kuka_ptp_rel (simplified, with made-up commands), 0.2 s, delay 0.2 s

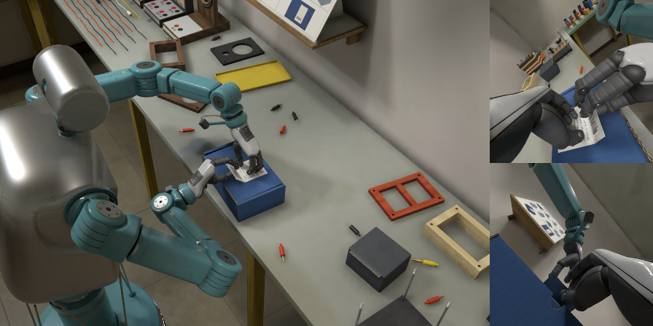R joints 68 31 -101 125 -58 -98 87, 519 -70 889, 93 -1 -37, 37 9 93, 15, tips 16 32 123, 21 62 126, 5 62 125. L joints 97 9 -78 75 86 -66 -9, 569 -65 874, -4 6 -100, -31 95 6, 23, tips 15 -28 124, 21 -65 125, 5 -66 125. Torso joints 175. Base. Camera 64 -1005 1969, 33 62 -71, 88 -48 -1

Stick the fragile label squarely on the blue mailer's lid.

R: PTP_REL {A1 -0.51, A2 0.02, A3 -0.26, A4 1.02, A5 -0.78, A6 -0.72, A7 -0.82}
R: GRIP(20.8)
R: SET_thumb({thumb_x -1.1, thumb_y -0.3, thumb_z 1.1})
L: PTP_REL {A1 0.02, A2 -0.02, A3 -0.01, A4 0.02, A5 -0.02, A6 -0.01, A7 0.05}
L: GRIP(28.6)
L: SET_index({index_x 0.1, index_y -2.0, index_z 0.6})
